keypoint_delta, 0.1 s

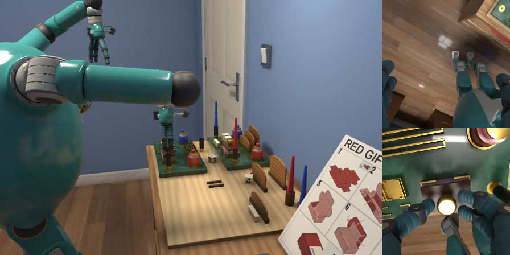R -98 414 1083, 0 100 0, 9 0 -100, 29, tips 0 -23 146, 12 23 147, -12 23 147. L -392 124 1352, 0 100 -1, 62 -1 -78, 126, tips 0 75 145, 12 -74 147, -12 -74 147. Base. Camera 507, -1 31 95, 100 3 0

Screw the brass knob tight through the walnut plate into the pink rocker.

R500500500501500490499500510t500505500i500496500m500495500 B500500500
